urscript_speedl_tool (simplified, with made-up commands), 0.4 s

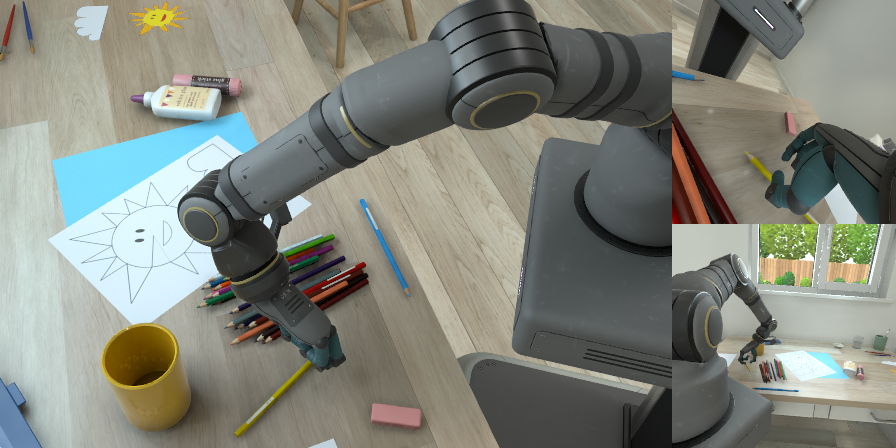R -30 735 447, 2 100 -1, 76 -2 -65, 8, tips 14 25 90, 15 54 92, 5 37 63. Camera 759, 0 75 66, 100 0 0

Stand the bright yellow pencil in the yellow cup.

speedl(in_tool([0.002, -0.003, 0.053, -0.01, -0.01, 0.02]), a=5)
rq_move(228)
set_thumb([0.000, 0.000, 0.000])
set_index([0.000, 0.000, 0.000])
set_middle([0.000, 0.000, 0.000])
